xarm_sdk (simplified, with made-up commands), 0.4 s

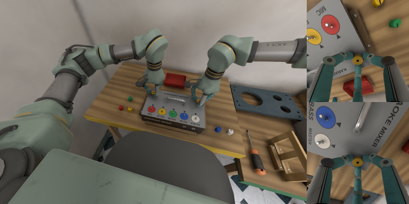R 475 -109 76, 0 0 -100, 99 -10 0, 28, tips 0 -23 146, 19 11 146, -18 11 146. L 474 115 74, 0 0 -100, -4 100 0, 28, tips 0 22 147, 19 -11 146, -19 -10 146. Base. Camera 99 19 489, 59 16 -79, 25 -97 0
right.set_servo_cartesian([474.6, -108.6, 76.1, -179.7, 0.0, 84.1])
right.set_gripper_position(167)
right.move_thumb(0.0, -22.6, 146.4)
right.move_index(19.2, 10.7, 146.4)
right.move_middle(-18.3, 10.9, 146.5)
left.set_servo_cartesian([473.9, 115.0, 74.2, 179.9, 0.0, -177.4])
left.set_gripper_position(167)
left.move_thumb(0.0, 22.4, 146.5)
left.move_index(19.1, -10.9, 146.0)
left.move_middle(-18.7, -10.5, 146.3)
base.move(0.0, 0.0, 0.0)

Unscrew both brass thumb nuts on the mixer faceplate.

right.set_servo_cartesian([474.1, -109.2, 75.2, -179.7, 0.1, 25.2])
right.set_gripper_position(185)
right.move_thumb(0.0, -23.0, 146.3)
right.move_index(20.4, 11.9, 146.4)
right.move_middle(-20.2, 11.9, 146.5)
left.set_servo_cartesian([473.6, 115.6, 74.6, 179.9, -0.1, -239.3])
left.set_gripper_position(188)
left.move_thumb(0.0, 23.6, 146.5)
left.move_index(20.6, -11.5, 146.0)
left.move_middle(-20.7, -11.5, 146.3)
